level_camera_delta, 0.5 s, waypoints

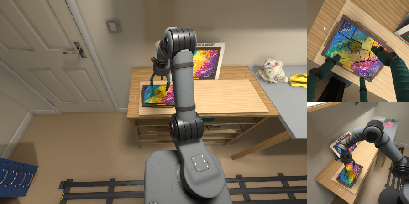R 49 661 613, -1 100 9, 22 -8 97, 100. Base. Camera 814, 0 82 58, 100 0 0

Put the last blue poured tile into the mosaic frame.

R564449455504561506500 B500500500
